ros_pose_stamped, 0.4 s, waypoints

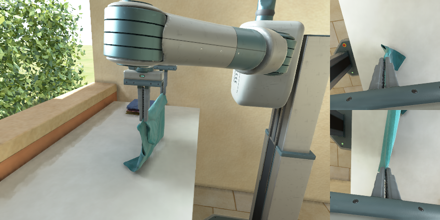R 453 -175 1060, -1 0 -100, 100 0 -1, 4. L 453 208 1060, 0 1 -100, 100 1 0, 4. Base. Camera 261 930 1339, 15 -94 -32, -98 -17 3
right_pose: {position: {x: 0.4527, y: -0.1755, z: 1.0600}, orientation: {x: -0.707, y: -0.707, z: 0.003, w: 0.001}}
right_gripper: {position: 0.0036}
left_pose: {position: {x: 0.4529, y: 0.2084, z: 1.0598}, orientation: {x: -0.705, y: -0.709, z: -0.001, w: 0.003}}
left_gripper: {position: 0.0040}
base: {forward: 0.0000, left: 0.0000, turn_left: 0.000}

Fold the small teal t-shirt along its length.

right_pose: {position: {x: 0.4749, y: -0.1752, z: 1.1244}, orientation: {x: -0.707, y: -0.708, z: 0.003, w: 0.001}}
right_gripper: {position: 0.0037}
left_pose: {position: {x: 0.4743, y: 0.2079, z: 1.1241}, orientation: {x: -0.705, y: -0.709, z: -0.002, w: 0.004}}
left_gripper: {position: 0.0039}
base: {forward: 0.0000, left: -0.0001, turn_left: 0.000}
